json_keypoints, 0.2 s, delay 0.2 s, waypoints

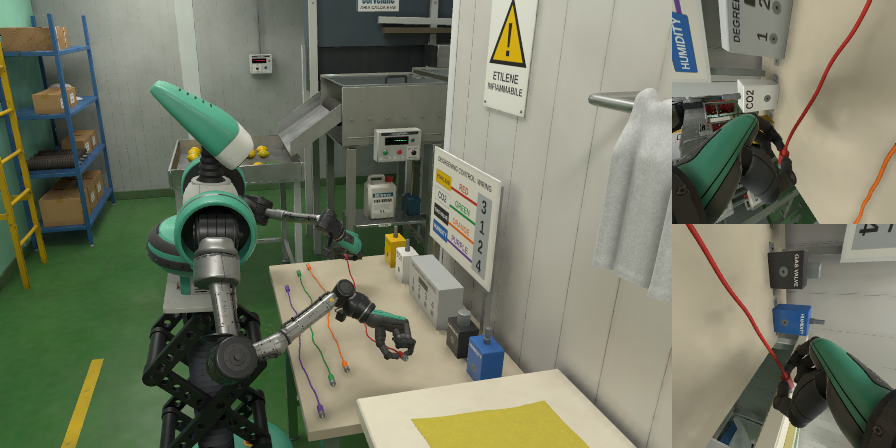R 456 -373 99, 14 -74 -66, 98 18 0, 1, tips 17 34 105, 18 58 108, 6 43 67, -9 40 59, -21 40 54. L 465 247 99, -3 64 -77, -95 21 21, 3, tips 19 -33 106, 18 -59 108, 6 -44 68, -9 -40 60, -21 -40 55. Base. Camera 52 -1428 879, 21 91 -35, 98 -22 -1
{"right": {"points": [439.6, -284.1, 177.2, 445.6, -375.2, 98.6, 466.4, -371.3, 98.5], "thumb": [17.4, 34.4, 105.4], "index": [18.3, 58.0, 107.8], "middle": [6.1, 43.2, 66.7], "ring": [-9.5, 40.2, 59.3], "little": [-21.1, 40.0, 53.8]}, "left": {"points": [468.6, 170.0, 190.8, 453.6, 249.0, 101.0, 475.5, 244.3, 96.1], "thumb": [19.0, -33.3, 106.4], "index": [18.3, -58.6, 107.6], "middle": [6.3, -43.9, 68.0], "ring": [-9.3, -39.9, 60.4], "little": [-20.5, -39.7, 54.8]}, "base": [0.0, 0.0, 0.000]}

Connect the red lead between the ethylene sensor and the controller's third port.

{"right": {"points": [450.3, -227.9, 211.8, 493.3, -307.9, 132.7, 510.0, -296.2, 132.6], "thumb": [20.4, 54.5, 93.4], "index": [23.4, 37.9, 93.9], "middle": [6.1, 44.2, 62.8], "ring": [-10.4, 41.9, 55.8], "little": [-21.3, 41.7, 50.6]}, "left": {"points": [485.4, 197.8, 220.9, 501.6, 279.1, 133.6, 517.3, 268.0, 128.4], "thumb": [20.0, -57.3, 91.4], "index": [23.8, -35.6, 91.6], "middle": [6.3, -43.9, 64.0], "ring": [-10.3, -39.9, 57.4], "little": [-20.5, -39.7, 52.8]}, "base": [0.2, -0.3, 0.000]}
